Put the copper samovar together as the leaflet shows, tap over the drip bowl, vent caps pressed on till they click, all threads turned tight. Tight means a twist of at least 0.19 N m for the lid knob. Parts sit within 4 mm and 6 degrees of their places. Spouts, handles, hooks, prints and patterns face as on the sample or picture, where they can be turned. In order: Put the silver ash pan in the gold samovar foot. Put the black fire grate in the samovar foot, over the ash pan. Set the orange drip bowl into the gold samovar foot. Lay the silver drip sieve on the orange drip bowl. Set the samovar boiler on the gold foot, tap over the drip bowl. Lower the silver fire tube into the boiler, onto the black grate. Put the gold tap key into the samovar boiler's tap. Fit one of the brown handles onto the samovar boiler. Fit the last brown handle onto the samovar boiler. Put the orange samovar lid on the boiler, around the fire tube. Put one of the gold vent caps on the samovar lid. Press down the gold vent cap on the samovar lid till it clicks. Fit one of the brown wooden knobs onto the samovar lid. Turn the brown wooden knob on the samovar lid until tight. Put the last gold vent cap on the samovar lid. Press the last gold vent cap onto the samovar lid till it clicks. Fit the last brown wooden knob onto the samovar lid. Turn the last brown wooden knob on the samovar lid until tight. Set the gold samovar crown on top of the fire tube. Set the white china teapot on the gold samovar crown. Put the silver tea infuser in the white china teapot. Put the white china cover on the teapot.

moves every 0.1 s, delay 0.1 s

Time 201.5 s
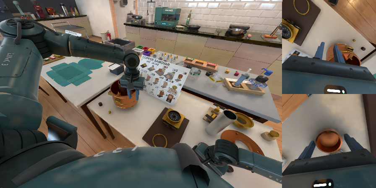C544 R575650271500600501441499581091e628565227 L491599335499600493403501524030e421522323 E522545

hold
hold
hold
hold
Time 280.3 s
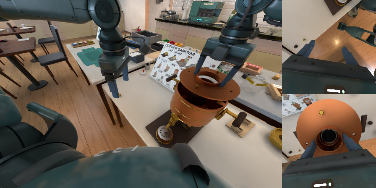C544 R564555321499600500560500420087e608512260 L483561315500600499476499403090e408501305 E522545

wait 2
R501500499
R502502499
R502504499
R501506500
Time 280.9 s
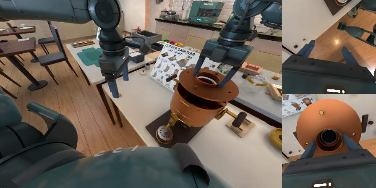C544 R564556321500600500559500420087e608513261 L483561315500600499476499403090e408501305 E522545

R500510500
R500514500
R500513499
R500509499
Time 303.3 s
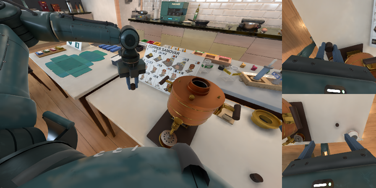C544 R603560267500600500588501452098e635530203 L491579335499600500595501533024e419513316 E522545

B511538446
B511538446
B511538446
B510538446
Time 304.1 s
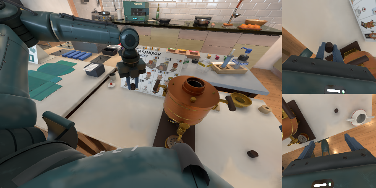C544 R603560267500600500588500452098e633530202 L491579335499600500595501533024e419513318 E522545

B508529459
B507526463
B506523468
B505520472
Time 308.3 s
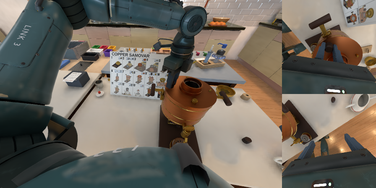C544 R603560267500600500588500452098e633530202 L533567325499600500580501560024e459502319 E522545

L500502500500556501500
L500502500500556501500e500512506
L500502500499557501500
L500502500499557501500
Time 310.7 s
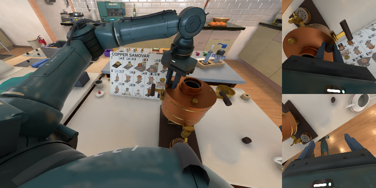C544 R603560267500600500588500452098e633530202 L533568325499600500463500593024e460526329 E522545

L500501500500512500500
hold
hold
L500501500500500500510
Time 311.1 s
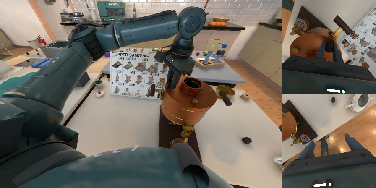C544 R603560267500600500588500452098e633530202 L533568325499600500473500596024e460526329 E522545

L500501500500500500506
L500500500500496500500
L500500500501477500500e500494499
L500500500501457500500
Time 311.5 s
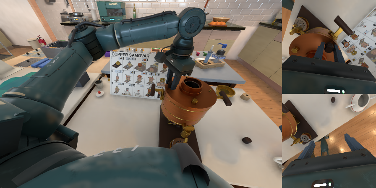C544 R603560267500600500588500452098e633530202 L533568325499600500468500595030e460526329 E522545

L500500500500448500500
L500500500500445499500e499492498
L500500500501444499500
L500499500501445500500
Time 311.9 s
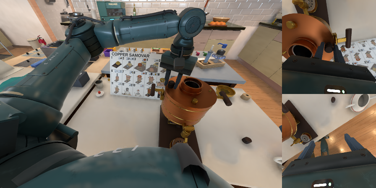C544 R603560267500600500588500452098e633530202 L533568325499600500411499546030e459523328 E522545

L500500500500445500500e500494499
L501500500500445499500
L500500500500445499500e499492498
L500500500500445500500
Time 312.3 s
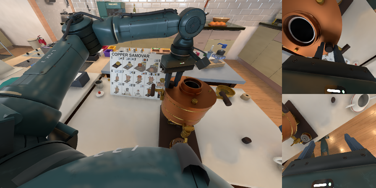C544 R603560267500600500588500452098e633530202 L533568325499600500405499468030e459521327 E522545

L500499500501445500500
L500500500501445500500e500490497
L500500500500445499500
L500500500500445499500
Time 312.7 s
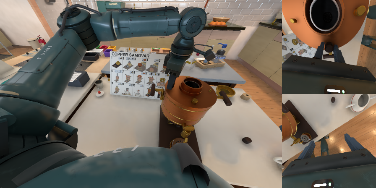C544 R603560267500600500588500452098e633530202 L533568325499600500467500406030e459516326 E522545

L500500500500445500500e500491497
L500500500500445500500
L500500500501444500500
L500500500501445499500e500490496
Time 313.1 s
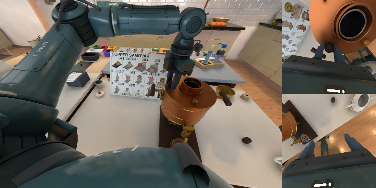C544 R603560267500600500588500452098e633530202 L533568325498600500546501411030e459513325 E522545

L500500500500445499500
L500499500500445499500e500488495
L500500500500445500500
L500500500500449500500
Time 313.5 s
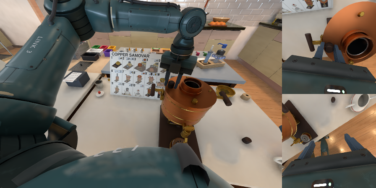C544 R603560267500600500588500452098e633530202 L533568325499600500593501462030e459510323 E522545

L500500500500467500500
hold
L500500500500498500500
L500501500500500500489
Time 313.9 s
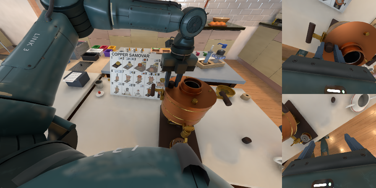C544 R603560267500600500588500452098e633530202 L533568325498600500600502501030e459507322 E522545

hold
hold
hold
L500500500500504500500
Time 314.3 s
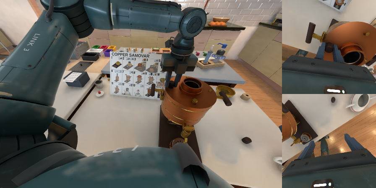C544 R603560267500600500588500452098e633530202 L533568325499600500600501501025e459507322 E522545

L500500500500523500500e499502501
L500500500500544500500
L500500500500555500500e499509504
L500500500499557500500
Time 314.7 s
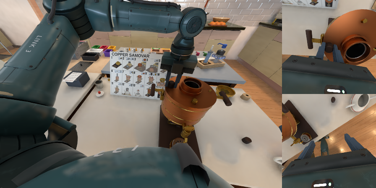C544 R603560267500600500588500452098e633530202 L534568325499600500586501450025e459510323 E522545

L499500500499556501500
L499500500500557501500e500509504
L499500500500557501500
L499500500500557501500
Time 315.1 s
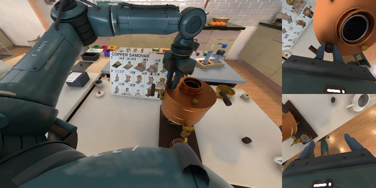C544 R603560267500600500588500452098e633530202 L534568325499600500521500402025e458514325 E522545

L499500500500557501500e501508502
L499500500500557501500
L499500500500557501500
L499500500499557501500e501506502
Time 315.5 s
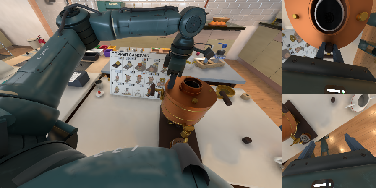C544 R603560267500600500588500452098e633530202 L534568325499600500442500419025e459518327 E522545

L499500501499557501500
L499500501500557501500
L499500501500557501500e501507502
L499500501500557501500
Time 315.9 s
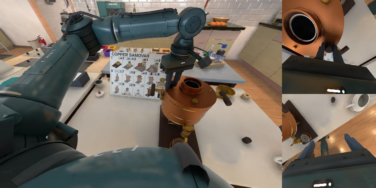C544 R603560267500600500588500452098e633530202 L533568325499600500402499478025e459521327 E522545

L500500501500557501500
L500500501500557501500e501506501
L500500501500557501500
L500500501500557501500
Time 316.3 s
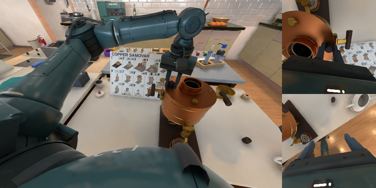C544 R603560267500600500588500452098e633530202 L533568325499600500418499558025e459524328 E522545

L500500501500557501500e502502500
L500500500500553501500
L500500500500534501500
hold
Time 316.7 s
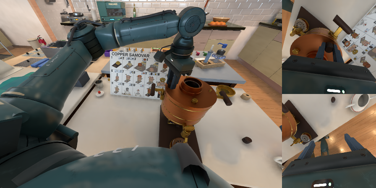C544 R603560267500600500588500452098e633530202 L533568325499600500485500599025e460526328 E522545

hold
hold
L500500500500500500510
L500500500500500500506
hold
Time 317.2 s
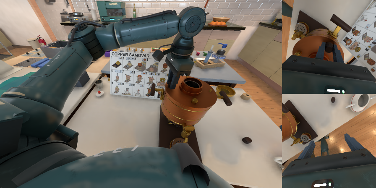C544 R603560267500600500588500452098e633530202 L533568325499600500487500599028e460526328 E522545

hold
L500500500500488500500
L500500500500466500500
L500500500501449500500e500493499
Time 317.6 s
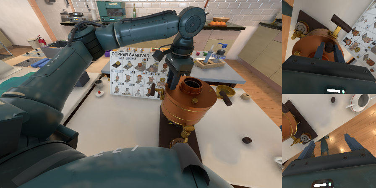C544 R603560267500600500588500452098e633530202 L533568325499600500474500597031e460526328 E522545

L500500500501444500500
L500499500500444500500
L500500500500443499500e499492498
L500500500501443499500
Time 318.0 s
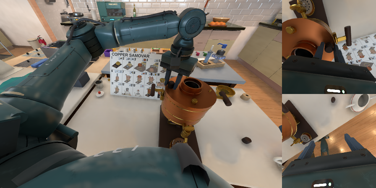C544 R603560267500600500588500452098e633530202 L533568325499600500417499556031e460524328 E522545

L500500500501443500500
L500500500500443500500
L500500500500443500500e499492498
L500500500500443499500
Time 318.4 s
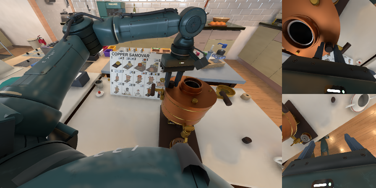C544 R603560267500600500588500452098e633530202 L533568325499600500406499466031e459520327 E522545

L500499500501444499500e499489497
L500500500500443500500
L500500500500443500500
L500500500500443500500e500491497
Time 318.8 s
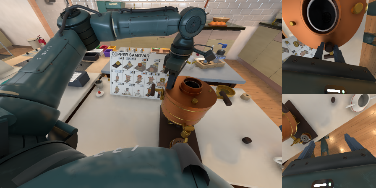C544 R603560267500600500588500452098e633530202 L533568325499600500452499412031e459517326 E522545

L500500500501444500500
L500499500501443499500
L500500500500443499500e499489496
L500500500500443499500
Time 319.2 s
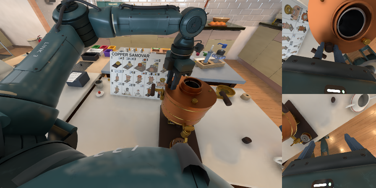C544 R603560267500600500588500452098e633530202 L533568325499600500543501410031e458512325 E522545

L500500500500443500500
L500500500500443500500
L500500500501443500500e501488494
L500500500501456500500
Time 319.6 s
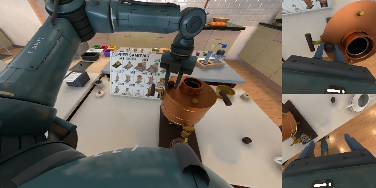C544 R603560267500600500588500452098e633530202 L533568325499600500592501461031e459510324 E522545

L500500500500478499500
L500500500
hold
L500500500500501500488
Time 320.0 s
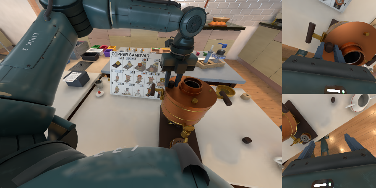C544 R603560267500600500588500452098e633530202 L533568325499600500600501501031e459507322 E522545

L500500500
hold
hold
L500500500500512501500
